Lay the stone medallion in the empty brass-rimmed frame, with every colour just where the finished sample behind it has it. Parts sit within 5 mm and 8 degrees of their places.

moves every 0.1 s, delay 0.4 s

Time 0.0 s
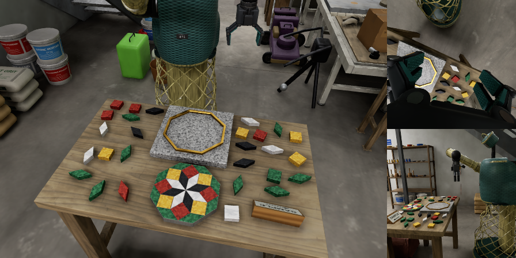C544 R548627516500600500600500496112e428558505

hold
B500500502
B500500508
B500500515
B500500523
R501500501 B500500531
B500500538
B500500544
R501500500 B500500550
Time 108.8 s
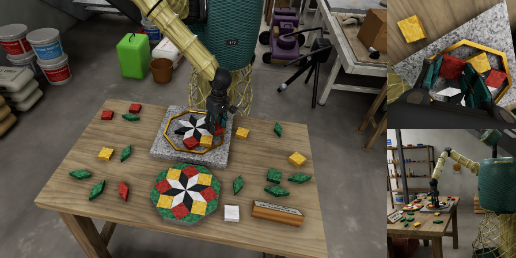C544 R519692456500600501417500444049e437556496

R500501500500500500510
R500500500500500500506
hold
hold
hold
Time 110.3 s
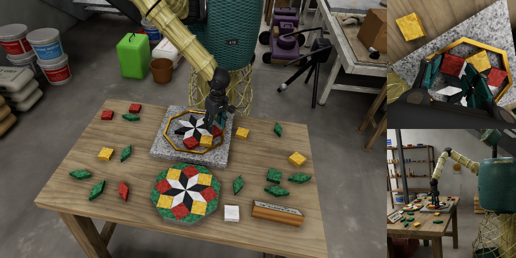C544 R518691457500600500417500444055e436556496

Re514488502
Re526478504
Re528476505
Re528478504
Re529479504
Re529481505
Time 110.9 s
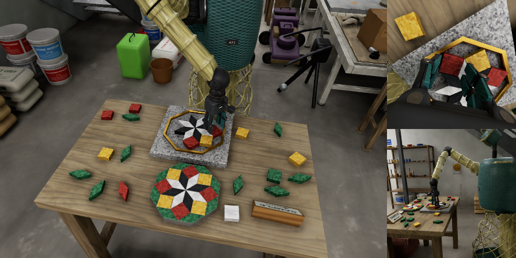C544 R518692457500600501417500444055e438554497

Re524485505
hold
hold
hold
hold
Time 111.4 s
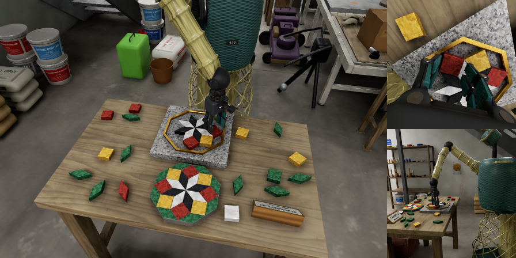C544 R518692457500600501417500444055e453542499

hold
R507494502500498500500
R515490503500494500500
R524492504500489501500
R531497505500485500513
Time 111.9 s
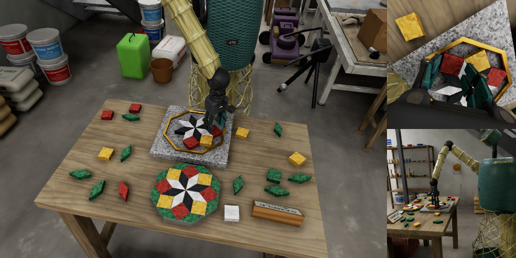C544 R518691457500600500417500444055e456540500

R532501505500483500500
R531503505500482500500
R531505506500482500500e518508489
R532508506500482499500e520510488
R530511505500484499500
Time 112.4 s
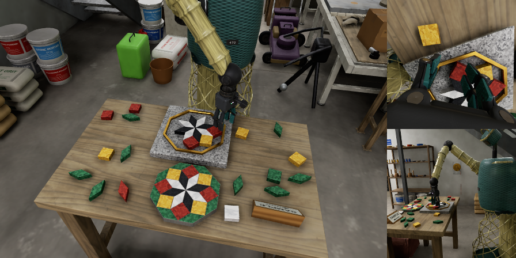C544 R530688459500600500429500430066e460540499

R525514505500488500500
R519513503500492500500
R513511502500495499500
R506506502
hold
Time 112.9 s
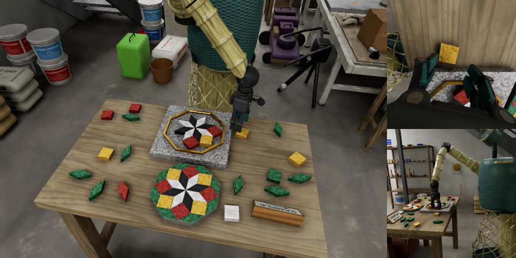C544 R546693462499600500455500411068e470546492

hold
hold
hold
R500504500
R500508500
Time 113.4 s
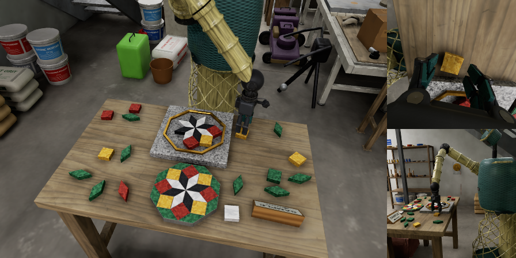C544 R551697463500600500461500408068e476549489

R501512499
R501513499
R500511500
R500509500
R500505500
R500502500
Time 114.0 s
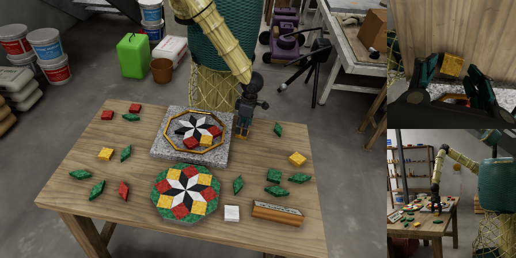C544 R551700463500600500461500408068e477551488

hold
R500500501500500500471
hold
hold
hold
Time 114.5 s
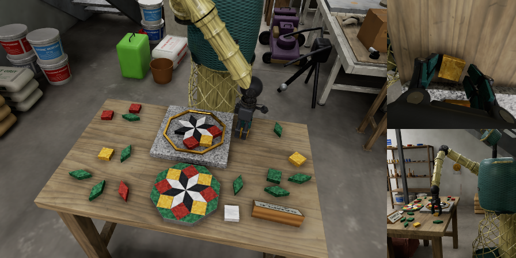C544 R551704462500600500461500408068e479554486

hold
hold
R501490500
R499479500e493487509
R491470503500499500500
R481467507500497500500
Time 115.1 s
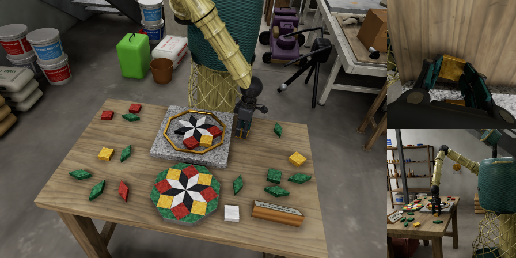C544 R551704463500600500461500408049e479554486

R467472511500494500500
R458480513500492500500
R454488514501492501500
R455495515501491501500e460495518
R461500513500492501500
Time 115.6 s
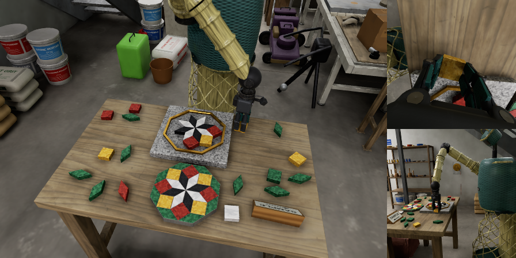C544 R547693464500600500463500407049e471546492

R469502510500495501500
R478503507501497501500
R485503505501498500500
R492502502500499500500
hold
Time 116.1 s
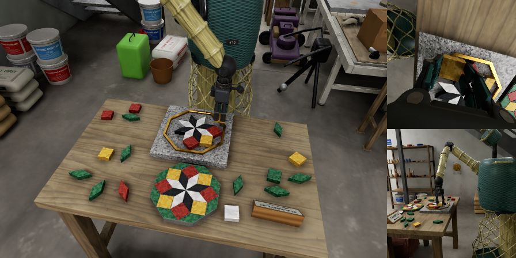C544 R523687471500600499478500403049e447542502

hold
hold
hold
hold
R501503501
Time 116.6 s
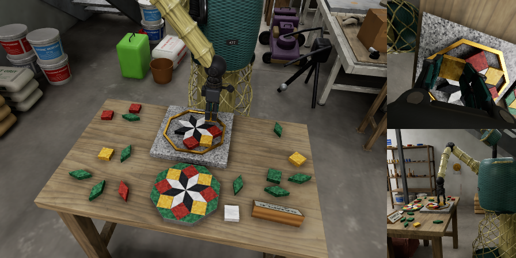C544 R516688473500600500481500402049e441542504

R501506501
R501508500
R500508499
R498507499
R497506498
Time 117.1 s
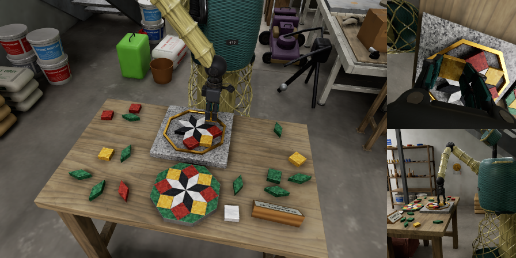C544 R516689473500600500481500402049e441543504

R497506499
R499505500
R500503500
R501501500500500500510
R501500500500500500506
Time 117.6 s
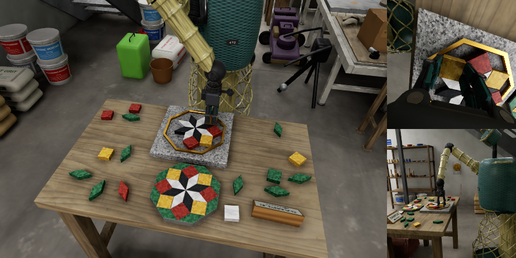C544 R516693473500600500481500402049e443545501

hold
hold
hold
hold
R494495503500502500500
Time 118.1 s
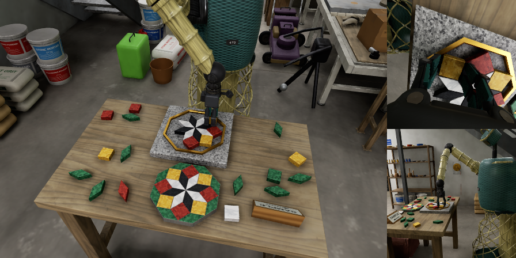C544 R515695473500600500481500402058e443546500

R486490505500505500500
R474489510500509500500e481488520
R464493514500513500513
R460495514500516500500
R460497515500517501500
R462499515500518501500
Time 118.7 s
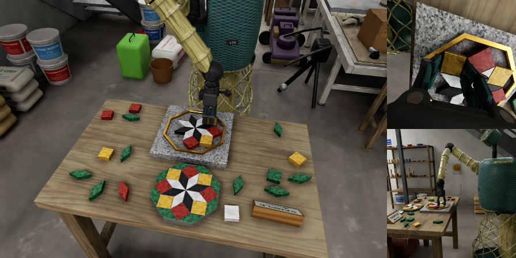C544 R512693473500600500477500403055e440544503

R464499514500518501500
R465500513501518501500e483493522
R466500512501518501500e486493521
R467500512500518501500e486493521
R468500512500518501500e487494520
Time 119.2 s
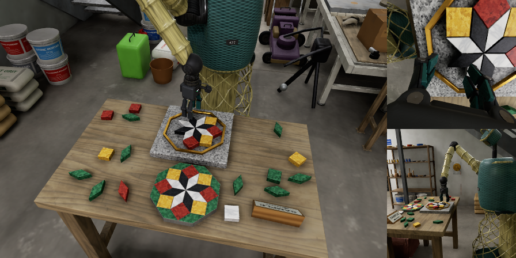C544 R491691481500600500450500414068e426539517

R469501511500518501500e488494519
R469502511500517501500e489494519
R468502512500517501500e489495520
R468501512500518500500e489495521
R467501512500518500500
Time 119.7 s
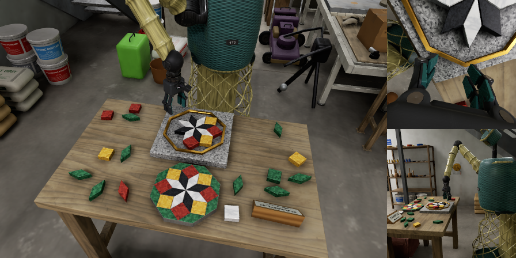C544 R472691488500600500423500436068e416535529

R466502512501518501500
R465503512501518501500
R464503513500518501500
R462504514500517501500
R461505514500516501500
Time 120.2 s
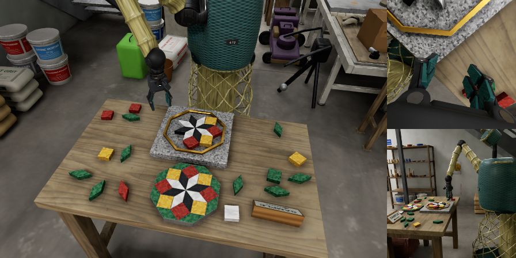C544 R454692494501600500406501465068e408534542

R465505513500514501500e499496511
R470505511501511501500e511490499
R478504508501507501500e511492495
R486503505500505501500e504498498
R493502503e502499499
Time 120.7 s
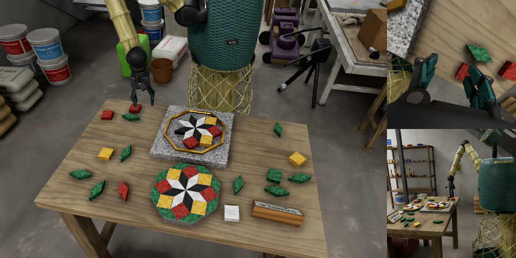C544 R433694501501600500400501498068e401533554

Re502500498
hold
R501499500
hold
hold
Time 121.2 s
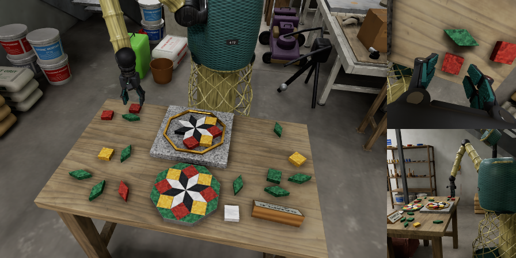C544 R422697505501600500401501512068e403531554

hold
hold
hold
R500504500
R500509500500501500500
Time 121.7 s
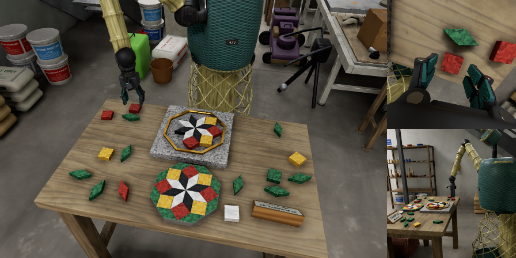C544 R422697505500600500401500511068e404531554

R501512499
R501513499
R501511500
R500508501
R500504500
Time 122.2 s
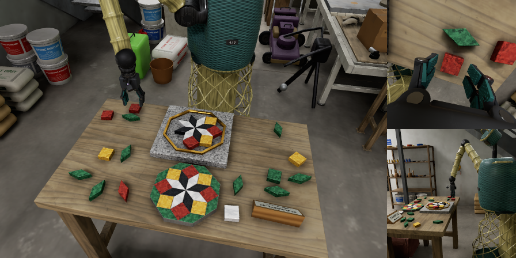C544 R422699505500600500401500512068e404532552

R500501500
R501500500
R501500500500500500471
hold
hold
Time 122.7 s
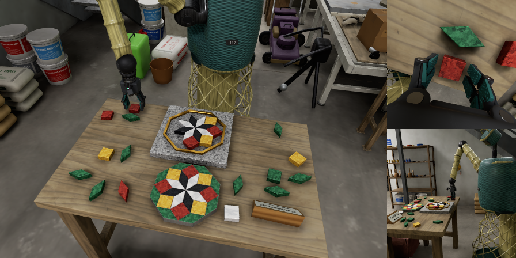C544 R422704505500600500401500512068e405534545

hold
hold
hold
R504490499
R510481498500499500500
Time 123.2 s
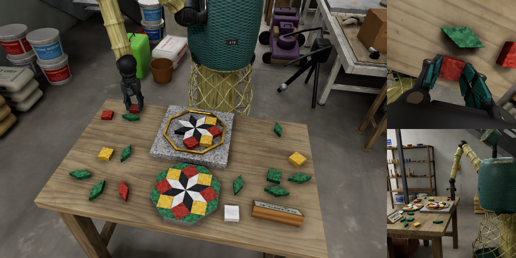C544 R422704505500600500401500512049e405535545

R523475494500496501500
R535474491500493501500
R544477487500490500500
R549483486500487499500
R551488486500486499500
R552491485500485499500e519498478
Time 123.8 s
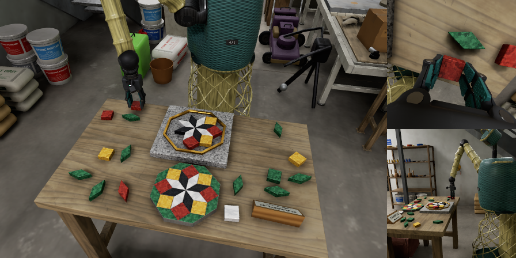C544 R427698504500600500400500510049e407530549

R553492484500484499500e520501476
R554494484500483499500e520502474
R553497485500484499500e521504472
R553498485500484499500e523505471
R553499485500485499500e525506471
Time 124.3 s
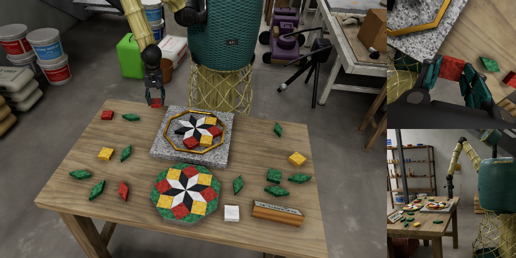C544 R454689496499600500401499485049e419526541

R551500485500487499500e526507472
R544502487500489498500e524507476
R536503489500492498500e520507480
R526502492499495499500e514506485
R517502495499497499500e509504490
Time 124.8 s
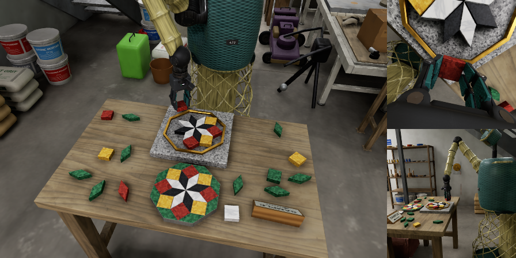C544 R483687488498600501410499456049e434527525

R508501497e504502496
hold
R500499499500500500500
hold
hold
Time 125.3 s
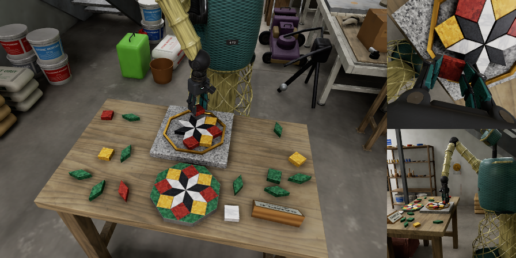C544 R501688483499600500417499444049e445529515

hold
R501502500
R501505499
R501508498
R501508499
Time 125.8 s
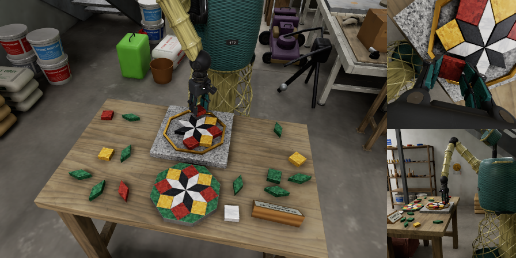C544 R501688483500600500417500444049e445530515

R500507498
R500506497
R500506497
R500505499
R500503500
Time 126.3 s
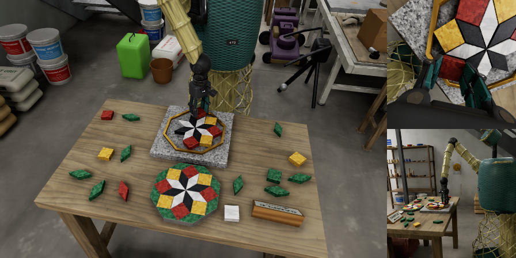C544 R502692482500600500417500444049e447531512

R500501501500500500510
R500500500500501500506
hold
R501500500500500500500
hold
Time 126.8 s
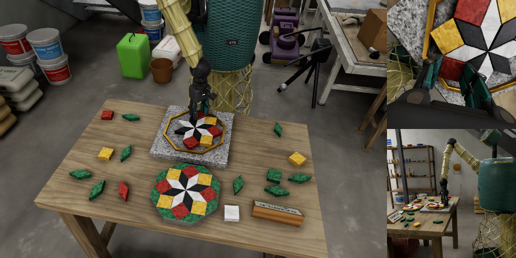C544 R502695481500600500417500444049e449533509

hold
hold
R506495497
R513490493
R525490486500499500500
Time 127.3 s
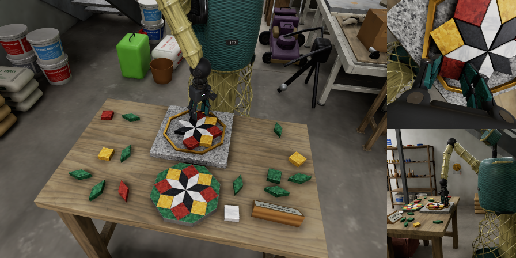C544 R502695481500600500417500445055e449533509

R535493480500499500513
R542497476500499500500e526508483
R545498475500499500500e529509481
R546498475500498500500e528512481
R545499474
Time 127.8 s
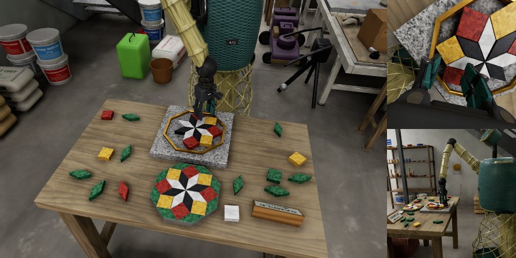C544 R510691477500600500417500444055e450533508

R546500474499498499500
R546501475
R545501475500498500500
R545501474500498500500e531517484
R546502474
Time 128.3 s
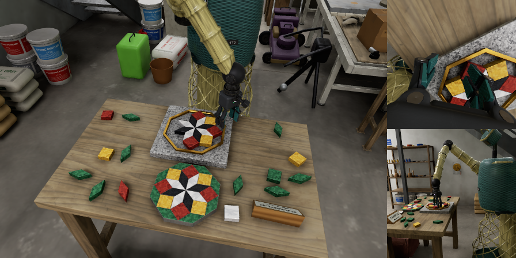C544 R535691463499600501419500442068e465539498

R546503475499498499500
R545503475
R545503474499498500500
R545504474e534522489
R546505474499499499500e534523490
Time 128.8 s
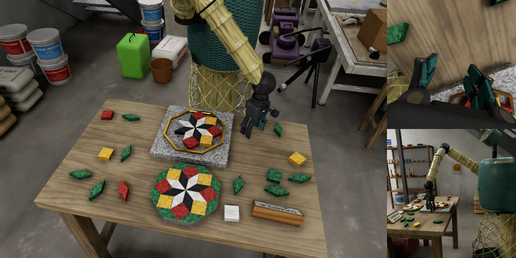C544 R560691449499600501421500439068e482549489

R544505475499498499500e533524491
R541506476
R536506479
R530506483
R521505488499499500500
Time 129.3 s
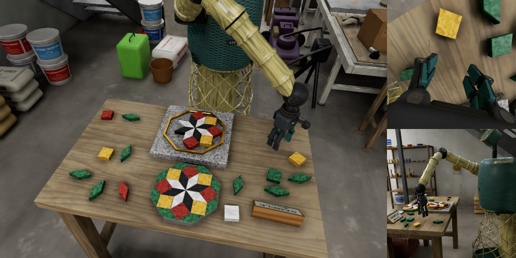C544 R585693435499600501423500437068e500562482

R513504493
R506503497
hold
hold
R499499500
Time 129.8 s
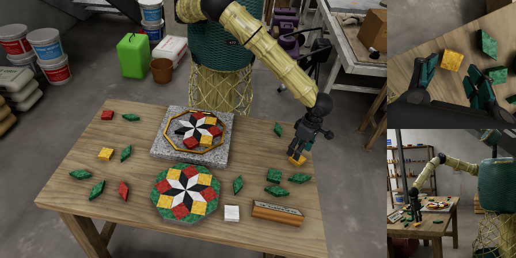C544 R602696426499600501424500435068e514575478

hold
hold
R500500500
hold
hold
hold
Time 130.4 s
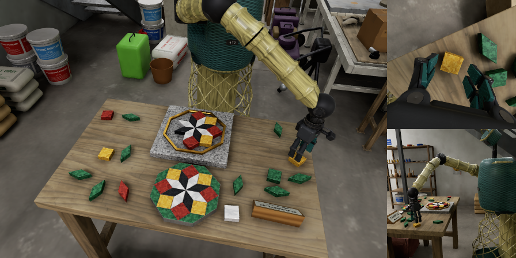C544 R603697425499600500424500435068e515576478

R500504500500501500500
R501509499500502500500
R501512499
R500513500500501500500
R500511501
R500508501
R500505500
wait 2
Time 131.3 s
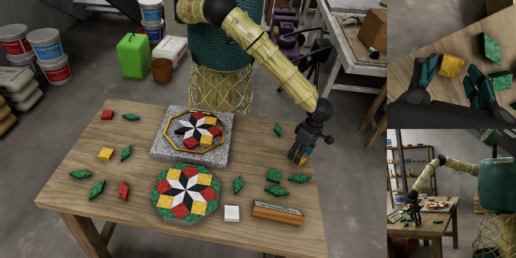C544 R603702425499600500422500437068e516580477

R500500501500500500471
Re502498501
hold
hold
hold
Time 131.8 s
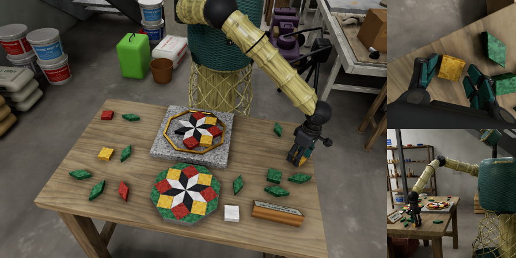C544 R603704425499600500422500437068e517581477

hold
R497491501
R491481504500499500500
R479475510500497500500
R467475516500496500500
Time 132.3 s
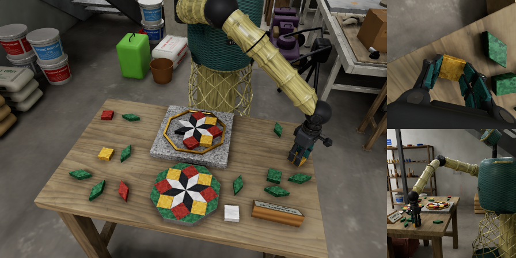C544 R603704425499600500422500437049e517581477

R458479520501495500500e462468508
R453483522501493500500e459470509
R452487523501492500500e457474509
R451490523501492500500e457477510
R450492523501491500500
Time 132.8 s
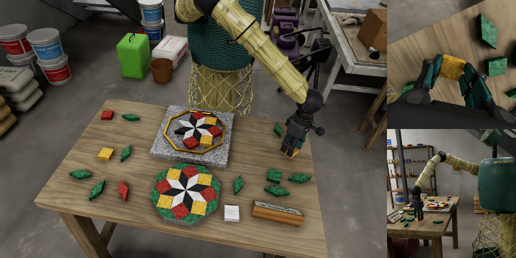C544 R592694430500600499425499434049e508570479

R451493523501491501500
R451494523501491501500
R451496524501490500500
R450497524501490500500e457488515
R450497523501490501500
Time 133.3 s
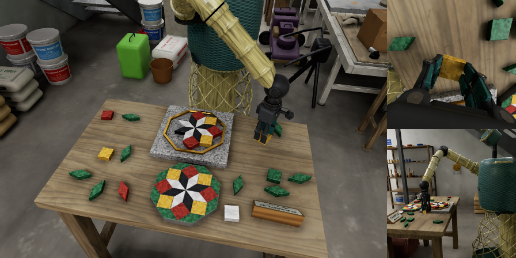C544 R565688442500600499437500423049e484556485

R451497523500490501500
R450498524500490501500
R450499524501490500500
R451500523501490500500
R451501523501491501500e458497524
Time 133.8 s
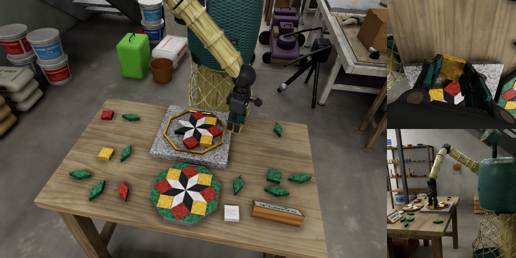C544 R538687455500600500452500412049e460548492

R451501524501492501500
R452500523500492501500
R453501522500493501500
R458503520501494501500
R466503516501496501500
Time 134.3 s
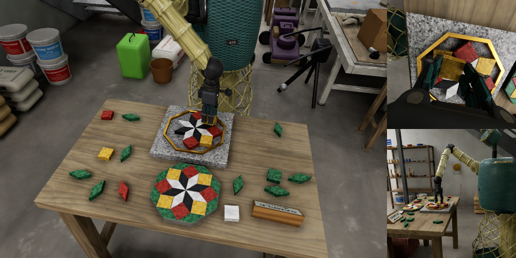C544 R510687468500600500469500405049e434546505

R477502510500497501500
R485501507
R493501503
R498500501
hold
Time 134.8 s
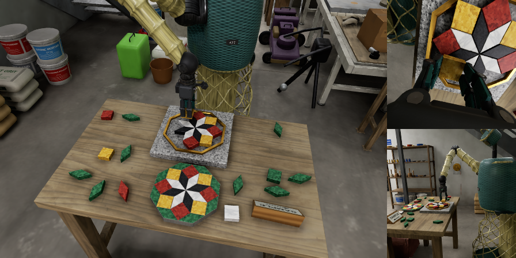C544 R488688478500600500480500402049e412548520

hold
hold
R500502500
R500506501500501500500
R501508501
R501508500
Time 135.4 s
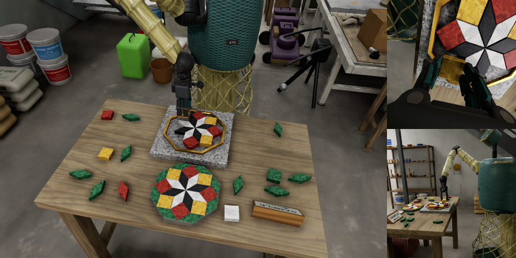C544 R485688479500600500481500402049e408549523

R502507497
R503506496
R502505497
R501504499
R500503501
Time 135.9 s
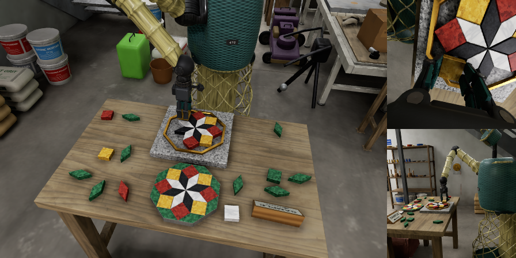C544 R485692479500600500480500402049e409550520

R500502501500500500510
R501501500500500500506
hold
hold
hold
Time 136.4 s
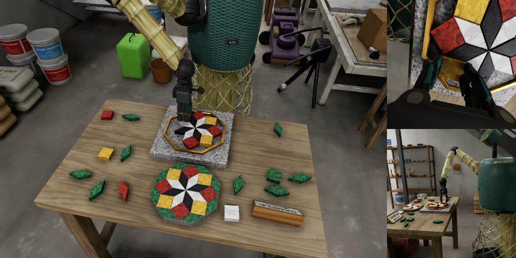C544 R485695478500600500480500402049e411551517

hold
R493494501500502500500
R485489503500504500500
R471489505500509500500
R460493506500513500513
R456496507500516500500e471501536
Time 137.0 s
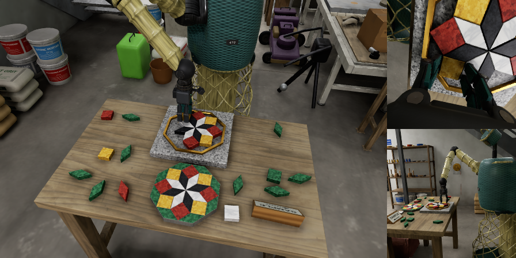C544 R485695478500600500480500402055e411552517

R456498507500518501500
R458499506500519501500
R460499506501519501500
R461500506501518501500
R462500505500518501500
